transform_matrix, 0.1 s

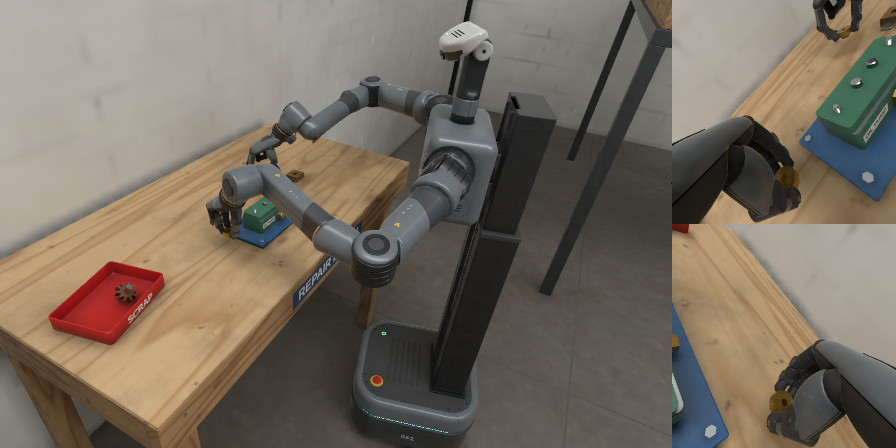R 630 -55 952, 0 0 -100, 98 19 0, 23, tips 17 25 123, 25 65 124, 6 65 125, -14 42 57. L 607 276 947, -1 0 -100, -82 58 1, 22, tips 17 -26 123, 25 -64 125, 6 -65 124, -13 -42 57. Camera 180 1165 1634, 13 -82 -56, -98 -20 7
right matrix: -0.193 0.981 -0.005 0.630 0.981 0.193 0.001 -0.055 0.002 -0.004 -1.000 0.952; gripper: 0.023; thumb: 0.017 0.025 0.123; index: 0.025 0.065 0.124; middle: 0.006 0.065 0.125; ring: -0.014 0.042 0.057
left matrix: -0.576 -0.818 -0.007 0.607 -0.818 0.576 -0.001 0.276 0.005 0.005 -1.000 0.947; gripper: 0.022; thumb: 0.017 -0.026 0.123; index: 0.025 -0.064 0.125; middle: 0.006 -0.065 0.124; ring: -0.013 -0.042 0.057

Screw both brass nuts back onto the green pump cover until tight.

right matrix: -0.286 0.958 -0.005 0.605 0.958 0.286 0.001 -0.029 0.002 -0.005 -1.000 0.984; gripper: 0.008; thumb: 0.019 0.042 0.119; index: 0.024 0.057 0.122; middle: 0.006 0.056 0.121; ring: -0.013 0.042 0.057
left matrix: -0.498 -0.867 -0.007 0.600 -0.867 0.498 -0.001 0.250 0.005 0.005 -1.000 0.980; gripper: 0.008; thumb: 0.019 -0.044 0.118; index: 0.024 -0.054 0.122; middle: 0.006 -0.058 0.121; ring: -0.013 -0.042 0.056
